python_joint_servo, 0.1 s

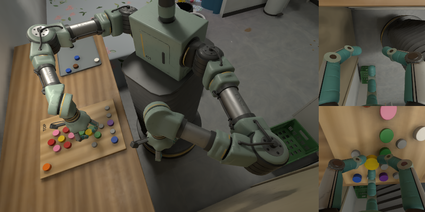R joints 102 17 -108 91 -105 91 15, 513 -50 858, -1 -1 -100, -88 -47 1, 26, tips 0 -21 146, 18 10 146, -19 10 146. L joints 96 59 -85 132 -121 118 -55, 366 258 913, 0 0 -100, 2 -100 0, 48, tips 0 32 146, 28 -16 147, -27 -16 147. Torso joints 270. Base. Camera 521 420 1574, -37 -37 -85, -66 75 -4
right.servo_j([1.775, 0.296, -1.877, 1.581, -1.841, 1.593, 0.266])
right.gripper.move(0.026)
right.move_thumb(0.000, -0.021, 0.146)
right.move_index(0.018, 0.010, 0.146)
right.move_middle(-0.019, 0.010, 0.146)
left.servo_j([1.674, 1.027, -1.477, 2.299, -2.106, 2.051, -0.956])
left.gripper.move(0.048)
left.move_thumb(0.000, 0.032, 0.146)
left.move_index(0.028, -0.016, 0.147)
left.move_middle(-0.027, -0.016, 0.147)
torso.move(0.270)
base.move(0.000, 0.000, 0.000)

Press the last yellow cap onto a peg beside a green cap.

right.servo_j([1.751, 0.180, -1.872, 1.425, -1.824, 1.592, 0.176])
right.gripper.move(0.011)
right.move_thumb(0.000, -0.012, 0.142)
right.move_index(0.006, 0.004, 0.140)
right.move_middle(-0.008, 0.004, 0.141)
left.servo_j([1.674, 1.027, -1.476, 2.300, -2.105, 2.051, -0.954])
left.move_thumb(0.000, 0.033, 0.146)
left.move_index(0.028, -0.016, 0.146)
left.move_middle(-0.028, -0.016, 0.146)
